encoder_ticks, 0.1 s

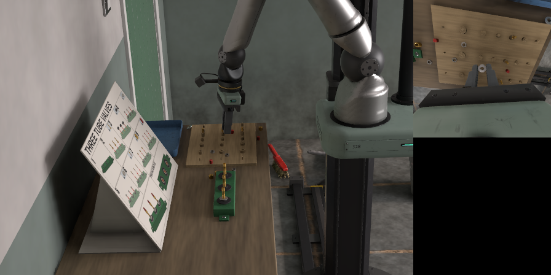R joints 78 26 -24 134 38 20 -58, -17 -376 63, 1 -11 -99, -97 -23 1, 18. Torso joints 522. Base. Camera 1824 -294 893, -90 -7 -42, -5 100 -6
2936,2340,1774,3577,2478,2273,1388,18,522,0,0,2048

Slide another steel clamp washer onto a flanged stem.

2854,2317,1782,3602,2498,2239,1463,0,522,0,0,2048
